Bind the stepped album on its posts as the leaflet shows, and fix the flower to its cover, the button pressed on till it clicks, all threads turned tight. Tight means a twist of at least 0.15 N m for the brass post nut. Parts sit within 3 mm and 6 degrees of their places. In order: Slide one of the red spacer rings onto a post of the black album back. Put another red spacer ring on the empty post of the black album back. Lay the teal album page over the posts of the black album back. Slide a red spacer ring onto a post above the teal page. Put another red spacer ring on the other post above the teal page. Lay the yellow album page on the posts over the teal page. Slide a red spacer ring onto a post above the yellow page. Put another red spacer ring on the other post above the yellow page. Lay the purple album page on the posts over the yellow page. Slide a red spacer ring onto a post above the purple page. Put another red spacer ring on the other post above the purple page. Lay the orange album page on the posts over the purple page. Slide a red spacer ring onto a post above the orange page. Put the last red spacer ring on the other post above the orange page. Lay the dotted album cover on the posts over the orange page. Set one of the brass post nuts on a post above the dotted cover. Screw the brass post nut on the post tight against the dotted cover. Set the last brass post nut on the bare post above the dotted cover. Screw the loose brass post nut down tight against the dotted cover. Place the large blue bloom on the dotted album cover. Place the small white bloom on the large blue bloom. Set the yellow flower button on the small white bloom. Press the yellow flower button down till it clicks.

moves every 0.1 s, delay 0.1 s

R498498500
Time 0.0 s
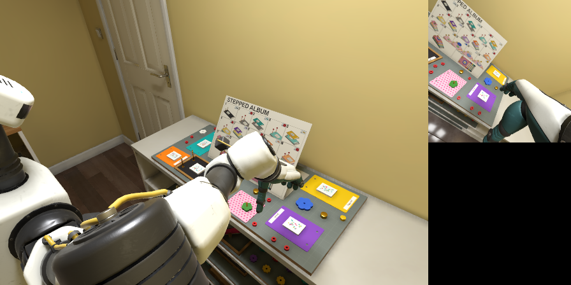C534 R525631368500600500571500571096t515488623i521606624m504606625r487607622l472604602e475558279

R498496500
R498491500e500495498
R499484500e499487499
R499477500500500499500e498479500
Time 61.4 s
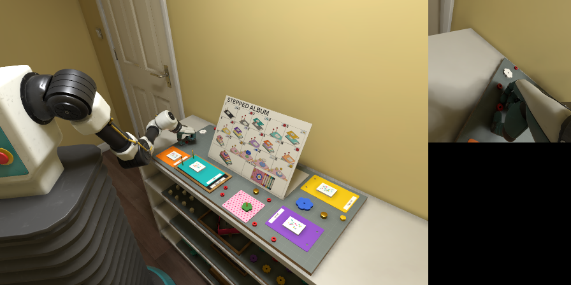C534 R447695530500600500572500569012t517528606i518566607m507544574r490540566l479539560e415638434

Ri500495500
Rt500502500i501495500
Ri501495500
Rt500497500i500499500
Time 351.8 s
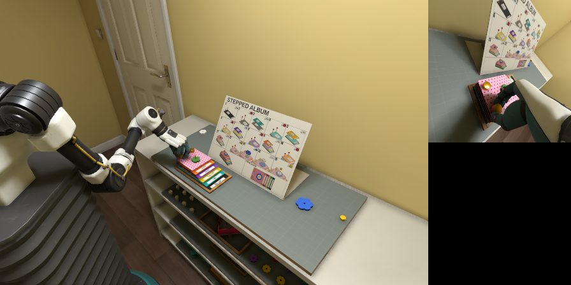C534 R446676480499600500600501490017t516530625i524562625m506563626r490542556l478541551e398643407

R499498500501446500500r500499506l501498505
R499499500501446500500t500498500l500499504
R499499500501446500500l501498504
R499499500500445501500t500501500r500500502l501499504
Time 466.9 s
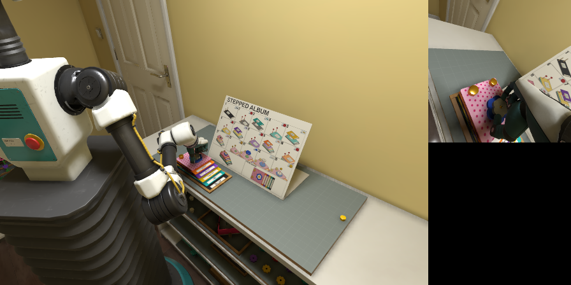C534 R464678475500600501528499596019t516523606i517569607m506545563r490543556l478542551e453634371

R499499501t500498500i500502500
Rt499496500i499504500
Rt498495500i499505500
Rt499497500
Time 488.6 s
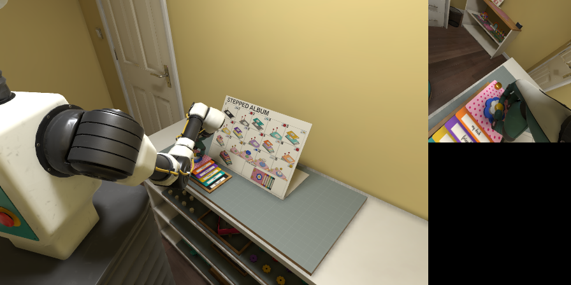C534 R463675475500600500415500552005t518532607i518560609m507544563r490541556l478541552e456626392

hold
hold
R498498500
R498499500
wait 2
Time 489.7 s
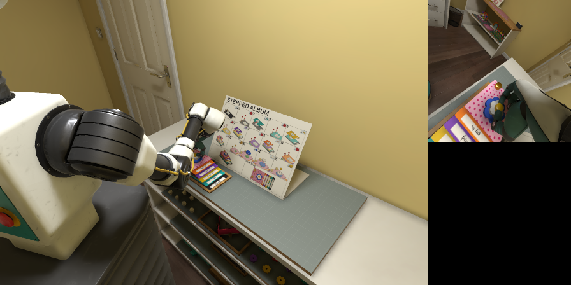C534 R463675475500600500415500552006t518531607i519560608m507544565r490542558l479541552e456626392

hold
hold
R500498499
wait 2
Ri500498499
Rt500500501i500499500
Rt500498500i500502500
R499497499t500495501i500504499
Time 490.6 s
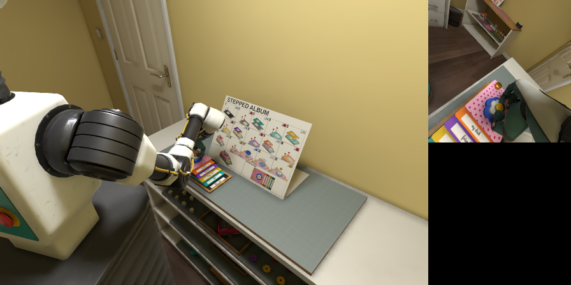C534 R463675475500600500415500552006t518531607i518560608m507544567r490542560l478541554e456626392

R499498499t499494500i499507499m500500502r500499502l500500501
Rt499498499m500500504r500498503l500499503
Rm500500505r500498503l501498503
Rm500500504r500499503l501499503
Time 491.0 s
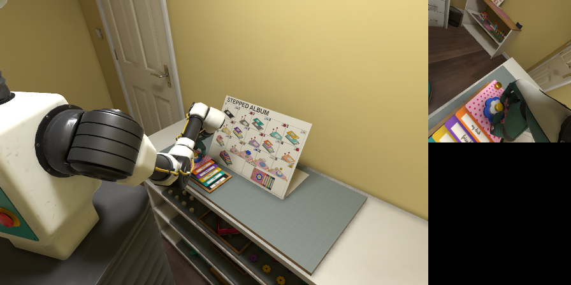C534 R463675475500600500415500552015t517525607i517567608m507544570r490540562l478540556e456626392

R499497499t499494500i499506500m499500503
R499492499t499491501i499509500r500500502l500500502
R499486499
R498478499r500501501
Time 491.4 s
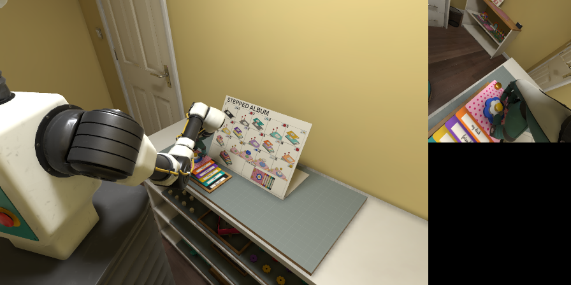C534 R463674475500600500415500552022t516521606i516573608m506544574r490540565l479539559e456626392

R498472499
R499470500
R499472500
R499477500
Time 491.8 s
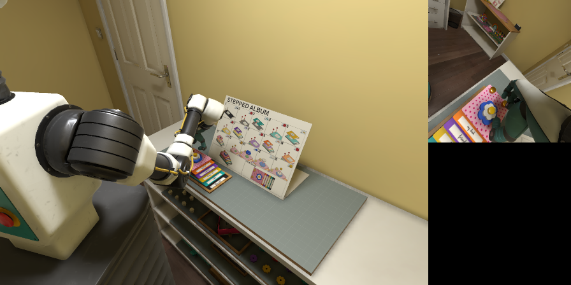C534 R463664475500600500415500552028t516517607i516577608m506544574r490540566l479539560e456625393

R499484499
R499491499
hold
hold
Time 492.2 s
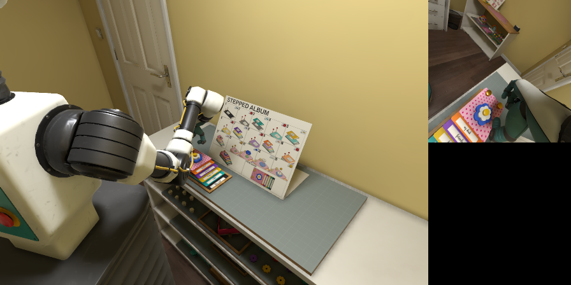C534 R463657475500600500415500552028t516517607i516577608m506544574r490540566l479539560e456624394

R499498499
hold
hold
hold
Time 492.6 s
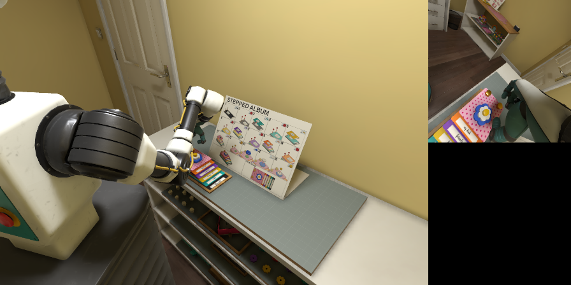C534 R463657475500600500415500552028t516517607i516577608m506544574r490540566l479539560e456624394

hold
hold
hold
hold
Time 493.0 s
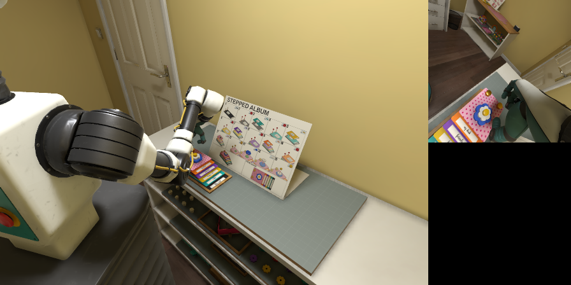C534 R463657475500600500415500552028t516517607i516577608m506544574r490540566l479539560e456624394

done
